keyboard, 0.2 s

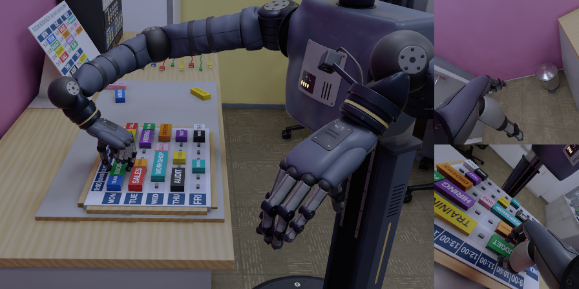R -220 594 1015, 0 100 0, 100 0 3, 18, tips 15 24 124, 14 69 125, 7 45 63, -10 42 56, -22 41 51. L 122 361 505, 0 100 0, 88 0 48, 96, tips 15 12 123, 21 -106 124, 4 -106 125, -13 -107 122, -28 -104 102. Base. Camera 638, 1 46 89, 100 -3 0

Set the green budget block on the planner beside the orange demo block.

R> r6 z4 thumb 0 -1 0 index 0 1 0
